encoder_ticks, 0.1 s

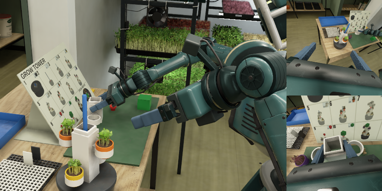R joints 63 77 -81 105 -154 32 66, 566 -405 115, 85 -1 -53, -1 -100 0, 54. L joints 58 74 -3 123 -73 85 9, 384 271 439, 63 -54 -56, -66 -75 0, 110. Torso joints 395. Base. Camera 447 863 737, -5 -91 -41, -100 3 4
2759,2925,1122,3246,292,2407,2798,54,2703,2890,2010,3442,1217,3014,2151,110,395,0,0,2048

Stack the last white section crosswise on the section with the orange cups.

2805,2912,1155,3314,343,2532,2781,45,2701,2890,2012,3442,1217,3014,2149,110,395,0,0,2048
